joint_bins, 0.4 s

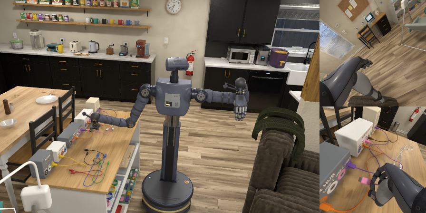R joints 3 21 66 91 -29 -107 114, 139 -703 62, 13 -34 -93, -99 4 -16, 0, tips 17 36 106, 20 52 107, 7 45 63, -10 42 56, -22 42 51. L joints 8 88 34 111 91 -95 20, 409 452 473, 0 0 -100, -100 0 0, 96, tips 15 12 123, 21 -106 124, 4 -106 125, -13 -107 122, -28 -104 102. Torso joints 802. Base. Camera 1950 92 1198, -90 -10 -42, -12 99 4

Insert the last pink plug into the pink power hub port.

119 119 119 148 133 130 109 0 128 128 128 128 128 128 128 128 128 128 128 128 128 128 128 128 128 128 128 128 128 128 255 128 128 128 128 128 128 128 128 128 128 128 128 128 128 128 128 128 128 128
